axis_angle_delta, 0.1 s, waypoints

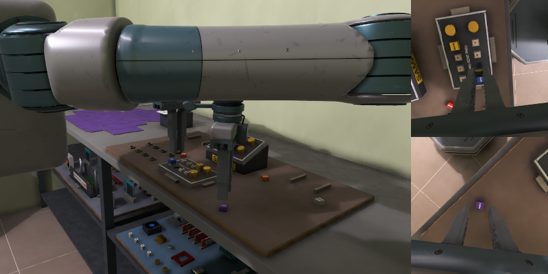R 429 -216 67, 0 0 -100, 78 63 0, 35. L 461 32 96, 0 0 -100, -100 -1 0, 15. Base. Camera -46 -742 397, 60 75 -28, 79 -61 3

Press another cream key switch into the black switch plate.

right position: 0.1 0.0 -0.2; rotation: -0.45 0.15 -0.88 0.6
left position: 0.1 0.0 -1.8; gripper: 0.7
base: 0.0 0.0 0.0
